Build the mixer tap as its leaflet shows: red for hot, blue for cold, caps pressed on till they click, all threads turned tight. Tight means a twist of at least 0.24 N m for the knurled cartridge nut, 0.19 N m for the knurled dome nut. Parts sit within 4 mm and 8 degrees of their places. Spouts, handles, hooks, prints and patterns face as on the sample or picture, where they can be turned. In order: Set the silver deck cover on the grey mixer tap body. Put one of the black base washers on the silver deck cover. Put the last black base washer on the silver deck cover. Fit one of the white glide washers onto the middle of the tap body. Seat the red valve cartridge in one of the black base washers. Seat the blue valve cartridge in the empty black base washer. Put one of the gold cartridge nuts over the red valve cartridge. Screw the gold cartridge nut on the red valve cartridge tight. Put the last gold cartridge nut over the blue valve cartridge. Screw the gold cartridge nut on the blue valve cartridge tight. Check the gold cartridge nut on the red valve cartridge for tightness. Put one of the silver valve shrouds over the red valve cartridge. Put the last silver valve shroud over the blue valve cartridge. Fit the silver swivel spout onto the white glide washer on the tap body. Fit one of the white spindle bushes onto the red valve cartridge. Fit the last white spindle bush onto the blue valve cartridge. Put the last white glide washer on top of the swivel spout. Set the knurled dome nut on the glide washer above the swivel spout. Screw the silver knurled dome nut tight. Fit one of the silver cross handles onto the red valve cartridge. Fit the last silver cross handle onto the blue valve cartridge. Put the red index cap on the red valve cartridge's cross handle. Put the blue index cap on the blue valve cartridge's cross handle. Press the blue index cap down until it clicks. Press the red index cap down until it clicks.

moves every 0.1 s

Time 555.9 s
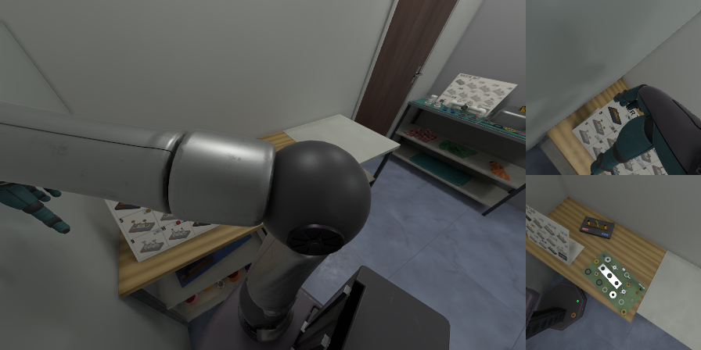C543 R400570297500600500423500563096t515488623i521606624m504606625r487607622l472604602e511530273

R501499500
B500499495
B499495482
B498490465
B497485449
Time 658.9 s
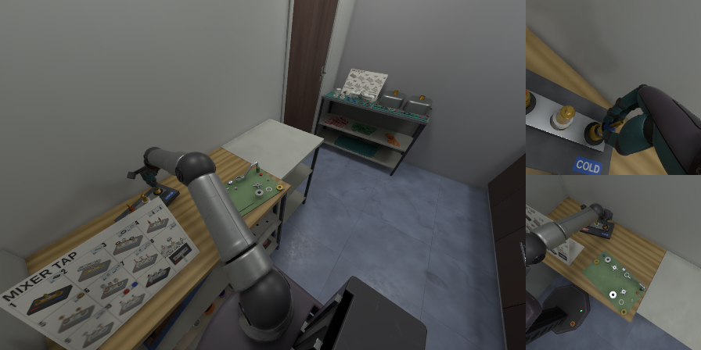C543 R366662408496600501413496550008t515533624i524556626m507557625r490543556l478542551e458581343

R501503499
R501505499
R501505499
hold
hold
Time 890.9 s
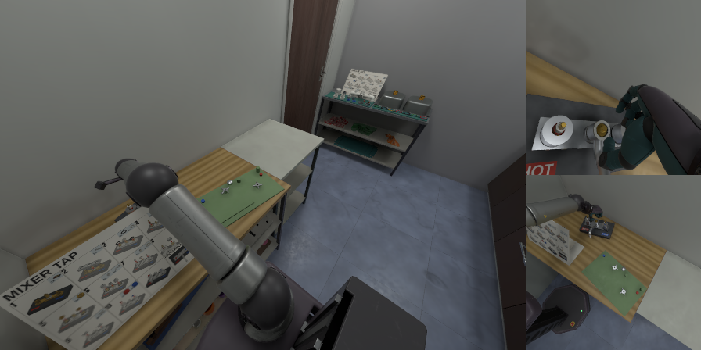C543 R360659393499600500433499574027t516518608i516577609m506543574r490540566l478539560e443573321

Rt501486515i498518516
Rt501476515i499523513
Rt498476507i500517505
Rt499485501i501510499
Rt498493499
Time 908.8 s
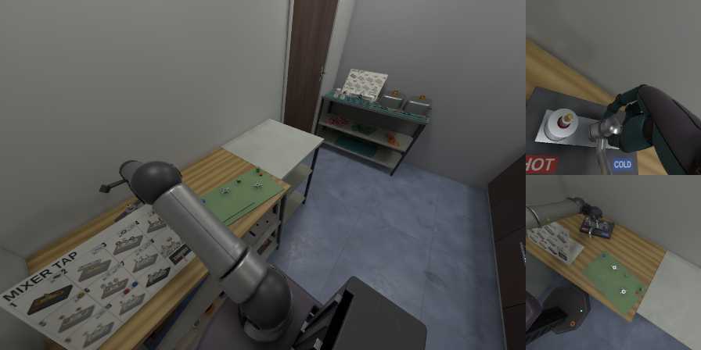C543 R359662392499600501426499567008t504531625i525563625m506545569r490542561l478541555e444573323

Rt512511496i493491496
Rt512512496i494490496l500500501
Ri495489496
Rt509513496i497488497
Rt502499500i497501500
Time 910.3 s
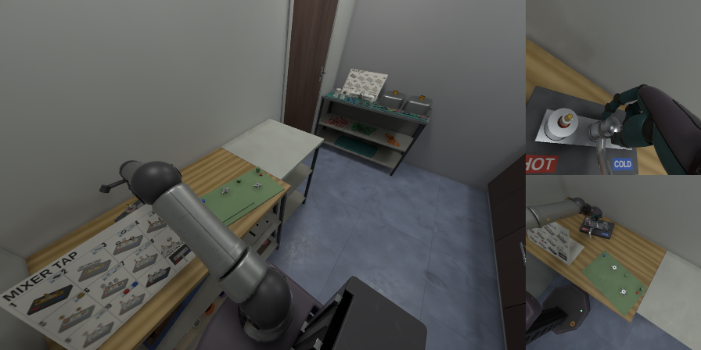C543 R359662392499600501426499567003t499535624i530560624m506545569r490542562l478541556e444573323

hold
Rt511508499i494492497
Rt511509498i494492497
Rt512509497i493492496
Rt512510496i493491496
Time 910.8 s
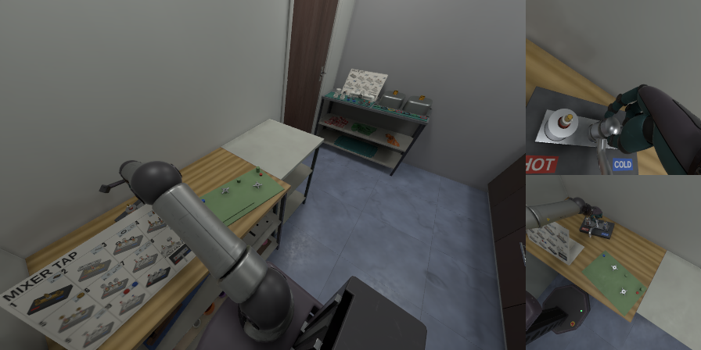C543 R359662392499600501426499567009t505530625i524564625m506545569r490542562l478541556e444573323

Rt512511496i493490496
Rt511513496
Rt509514496i496488496
Rt503500500i496501500
Rt501498500i498503500
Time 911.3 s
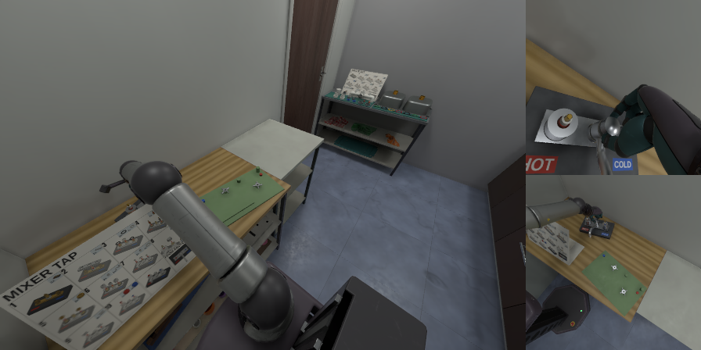C543 R360662392499600501426499567013t514528625i515568625m506545569r490542562l478541556e444573323

Rt500496500i500504500
Rt498497500i502503500
Rt492499500i508501500
R501500500t486504500i513496500
Rt485508500i514493500
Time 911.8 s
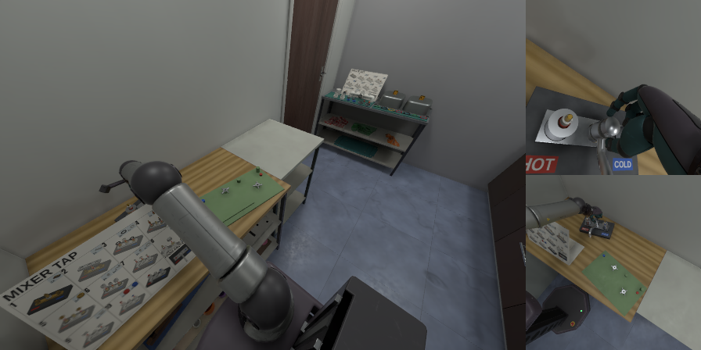C543 R359662392499600501426499567015t503526625i526569625m506545569r490542562l478541556e444573323

Rt491509499i509492499
Rt500510499i501491499
Rt508512499i495489498
Rt510512499i493488497
Rt512508500i495492498
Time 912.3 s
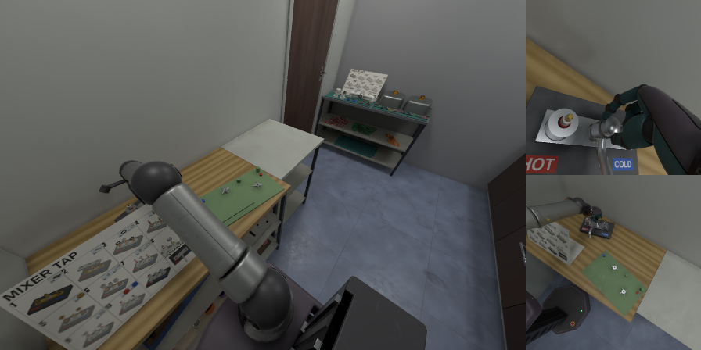C543 R359662392499600501426499567003t499534624i529560625m506545569r490542562l478541556e444573323

Ri495492497
Rt512508499i495492497
Rt512509497i494492496
Rt512510497i493492496
Rt513511496i493491496
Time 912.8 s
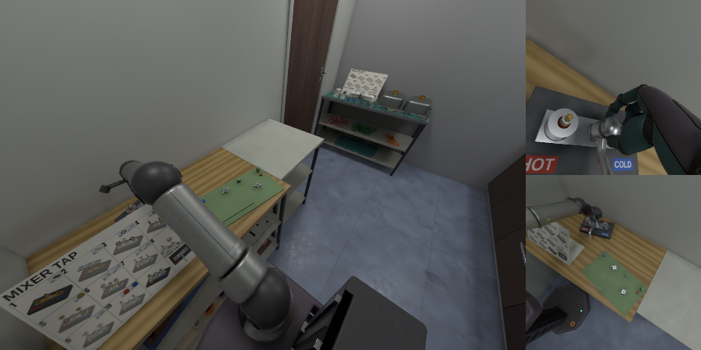C543 R359662392499600501426499567009t505530625i524564625m506545569r490542562l478541556e444573323

Rt512512496i494490496
Rt510513496i495489497
Rt508514496
Rt502499500i498501500
Rt500496500i499504500
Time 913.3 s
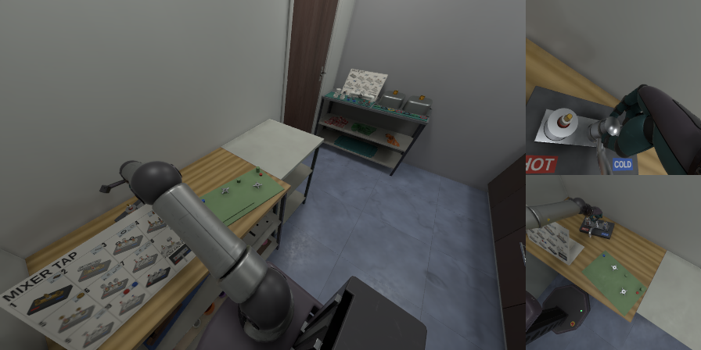C543 R359662392499600501426499567014t514527625i515568625m506545569r490542562l478541556e444573323

Rt499496500i500504500
Rt495498500i505502500
Rt488502500i511498500
Rt485506500i515494500
Rt487508500i512493500
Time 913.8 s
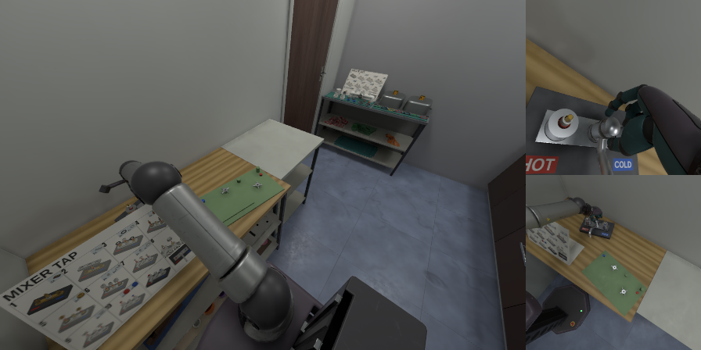C543 R359662392499600501426499567015t503526625i526569625m506545569r490542562l478541556e444573323

Rt496509499i504492499
Rt505512499i497489498
Rt510513499i493487497
Rt511508500i494491498
Rt511508499
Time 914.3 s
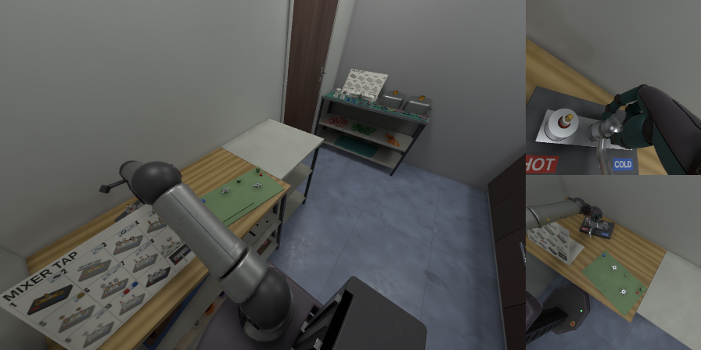C543 R359662392499600501426499567004t500533625i528561625m506545569r490542562l478541556e444573323

Rt512508499i495492497
Rt511509498i494492496
Rt512510497i493492496
Rt512511496i493491496
Rt512512496i494490496
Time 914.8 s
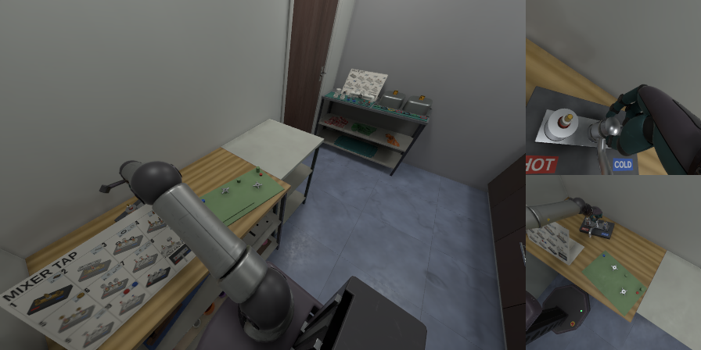C543 R359662392499600501426499567011t508529625i521566625m506545569r490542562l478541556e444573323

Rt511513496i495489496
Rt509514496i497488497
Rt503500500i497501500
Rt501497500i499503500
Rt500496500i499504500
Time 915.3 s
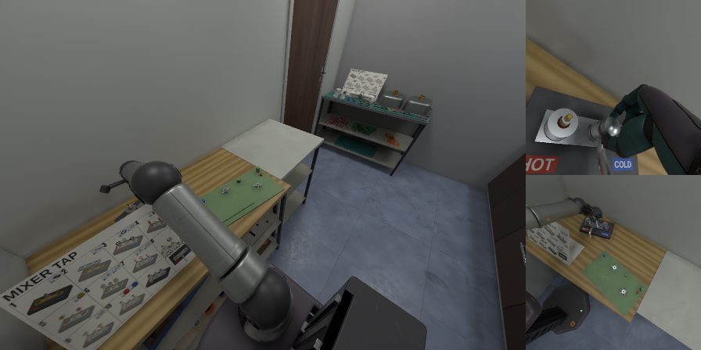C543 R359662392499600501426499567015t514527625i515569625m506545569r490542562l478541556e444573323

Rt497497500i503503500
Rt491500500i509500500
Rt485505500i514495500
R502500500t485508499i513492499
Rt492509499i507492499
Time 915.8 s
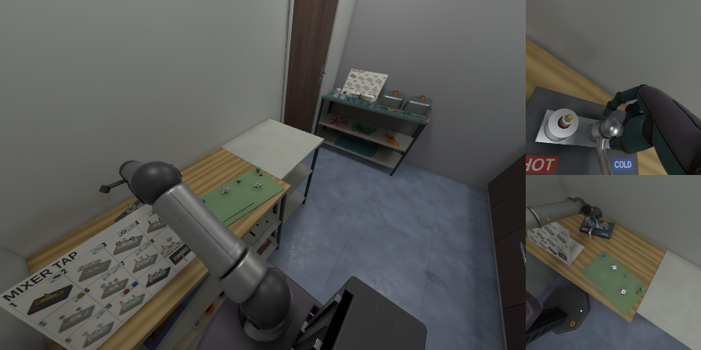C543 R359662392499600501426499567010t498530624i531565625m506545569r490542562l478541556e444573323

Rt502510500i500491499
Rt509512499i495489498
Rt510512499i493488497
Rt511508499i494492497
Rt511507499i494492497
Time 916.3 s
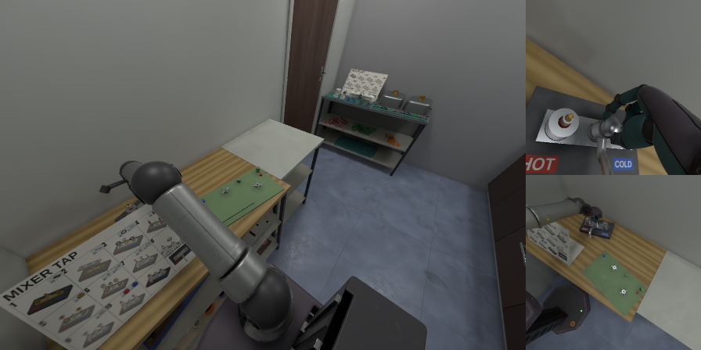C543 R359662392499600501426499567004t501534625i528561625m506545569r490542562l478541556e444573323

Rt512508499i494492497
Rt512509498i494492497
Rt512510497i493491496
Rt512511496i494490496
Rt511512496i494489496
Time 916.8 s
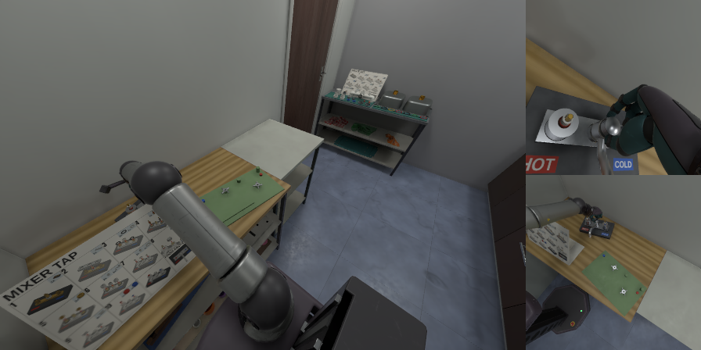C543 R359662392499600501426499567012t510529625i520566625m506545569r490542562l478541556e444573323

Rt509513496
Rt507514496i497488497
Rt501499499i498502500
Rt499496500i499504500
Rt498496500i502504500
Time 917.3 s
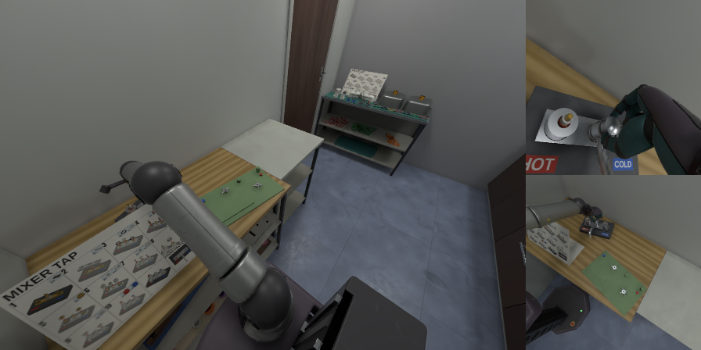C543 R360662392499600501426499567017t515526624i515570625m506545569r490542562l478541556e444573323

Rt493498500i507501500
Rt487502500i512497500
Rt484507500i514493500
Rt489509500i510492500
Rt498510499i503492499
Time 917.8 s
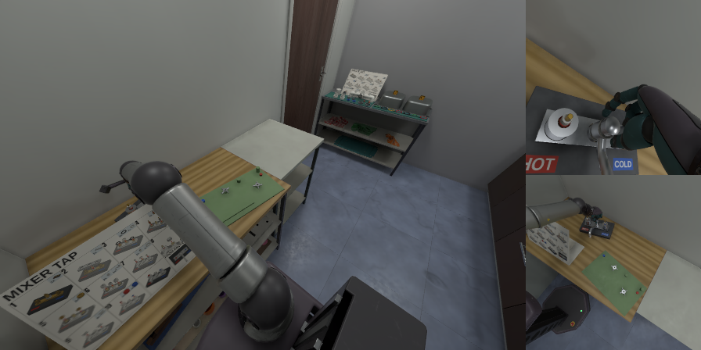C543 R359662392499600501426499567010t498530625i531565626m506545569r490542562l478541556e444573323

Rt507512499i496489498
Rt510512498i493488496
Rt511508499i494491497
hold
Rt511508499i494492497
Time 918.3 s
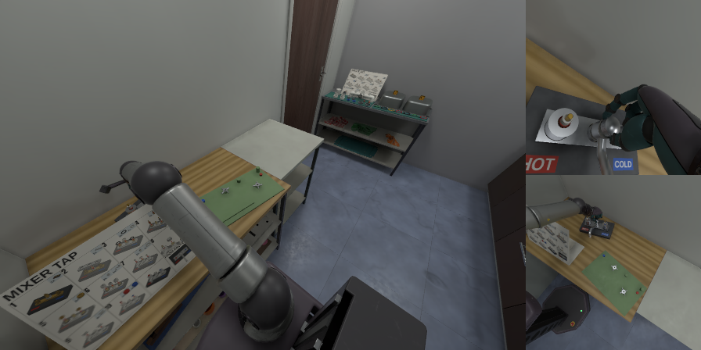C543 R360662392499600501426499567004t501533624i529561625m506545569r490542562l478541556e444573323

Rt512509498i494492496
Rt513509497i493492496
Rt513510497i493491496
Rt512511497i493490497
Rt510513496
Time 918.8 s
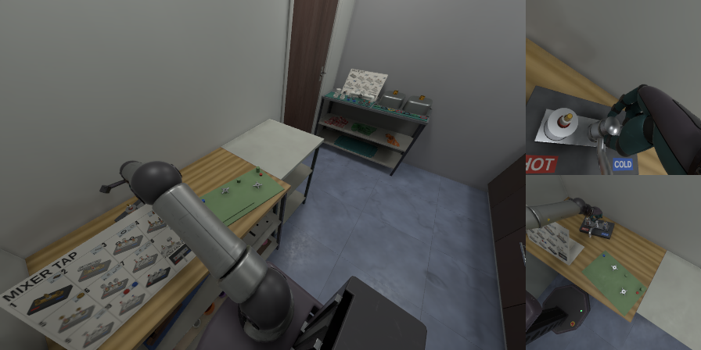C543 R360662392499600501426499567012t512529625i518567625m506545569r490542562l478541556e444573323

Rt508513496i497488497
Rt502499499i497500499
Rt501496500i499503500
Rt500496500i500504500
Rt496498500i504502500
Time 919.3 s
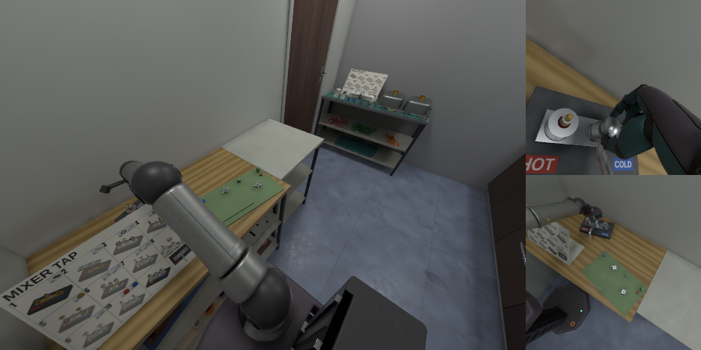C543 R359662392499600501426499567018t515525624i515571625m506545569r490542562l478541556e444573323

Rt489501500i510499500
R501500500t484505500i514495500
Rt486508500i513493500
Rt494509499i506492499
Rt503511499i498490498
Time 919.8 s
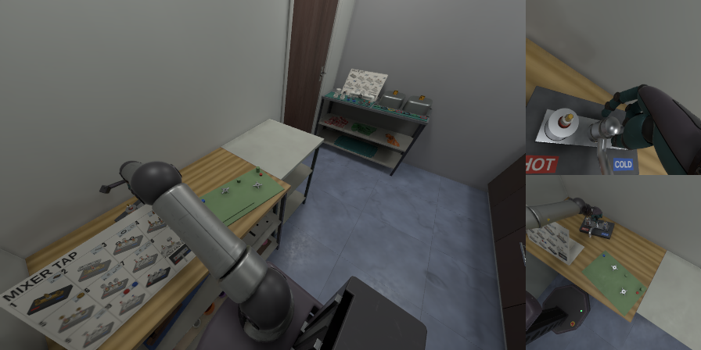C543 R359662392499600501426499567008t497532624i532564625m506545569r490542562l478541556e444573323

Rt510512499i494488497
Rt512508500i494491498
hold
Rt511508499i494492497
Rt511509498i494492497
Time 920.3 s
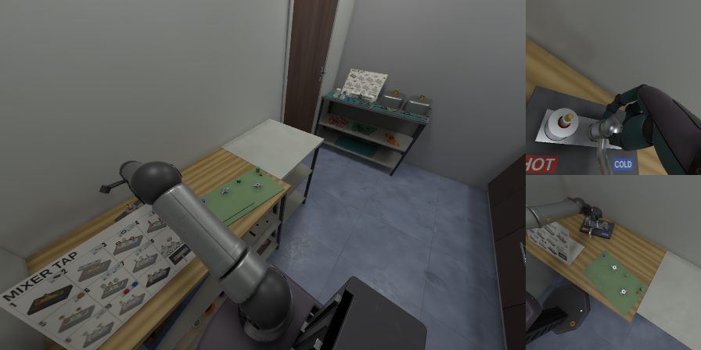C543 R359662392499600501426499567006t502532625i527562625m506545569r490542562l478541556e444573323

Rt512509497i494492496
Rt512510497i493491496
Rt512511496i493490496
Rt511512496
Rt510513496i497488497
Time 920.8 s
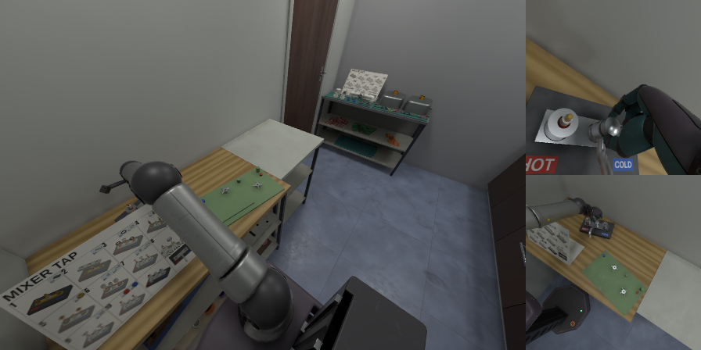C543 R359662392499600501426499567012t511528624i518566625m506545569r490542562l478541556e444573323

Rt503500500i497500500
Rt501498500i498503500
Rt500496500i499504500
Rt498497500i502503500
Rt493499500i508500500
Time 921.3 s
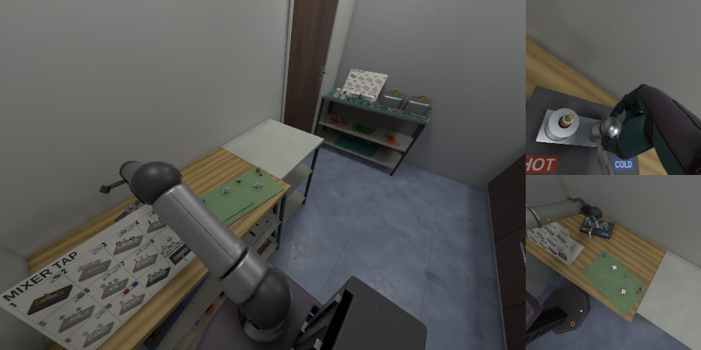C543 R359662392499600501426499567018t513524625i516571625m506545569r490542562l478541556e444573323

Rt486504500i513496500
Rt485508500i514493500
Rt491509499i509492499
Rt500510499i501491499
Rt508512499i495489498
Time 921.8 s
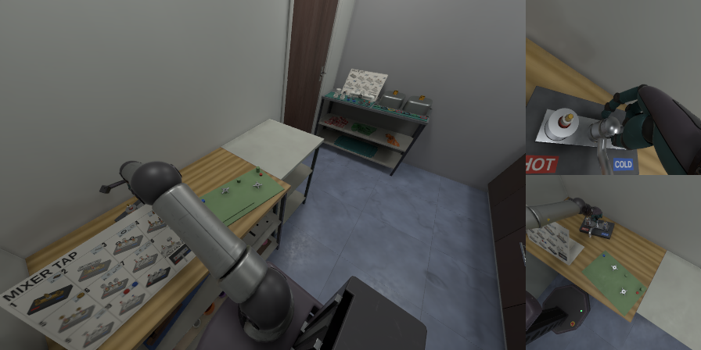C543 R359662392499600501426499567004t498534624i531561625m506545569r490542562l478541556e444573323

Rt510512499i493488497
Rt511508500i494492498
Rt511508499i495492497
Rt512508499i495492497
Rt512509497i494492496
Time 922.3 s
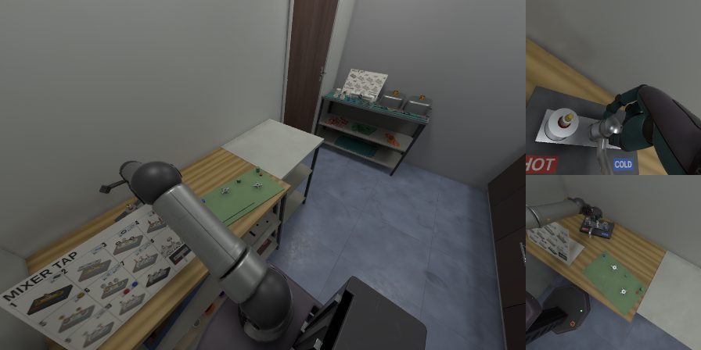C543 R359662392499600501426499567006t502532625i527562626m506545569r490542562l478541556e444573323

Rt512510497i493492496
Rt512511496i493491496
Rt511512496i494490496
Rt510513496i495489496
Rt508514496
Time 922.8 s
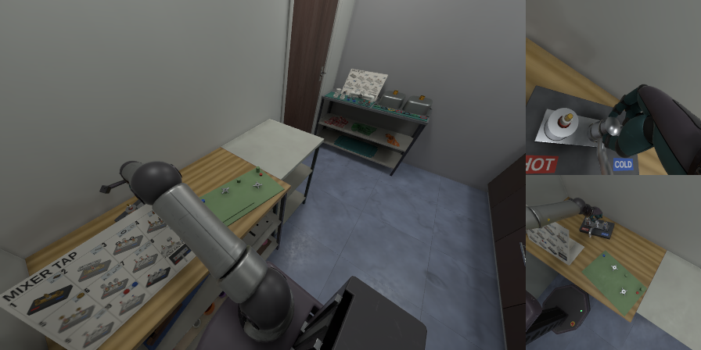C543 R359662392499600501426499567012t514528625i516567625m506545569r490542562l478541556e444573323

Rt502499500i498501500
Rt500496500i499504500
Rt499496500i500504500
Rt494498500i505502500
Rt488502500i511498500
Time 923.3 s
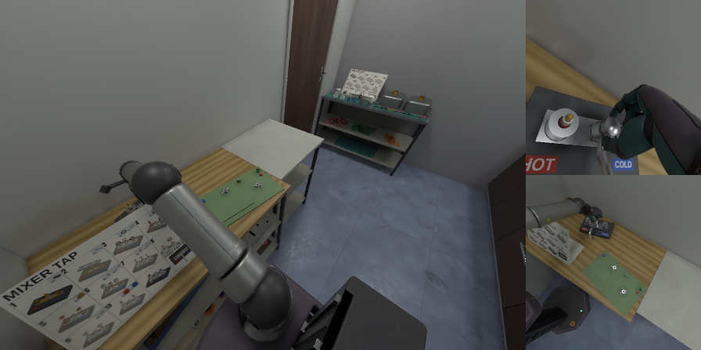C543 R359662392499600501426499567018t511524625i518571625m506545569r490542562l478541556e444573323

Rt485506500i515494500
Rt487508500i512492500
Rt496509499i505492499
Rt505511499i497490498
Rt510513499i493488497
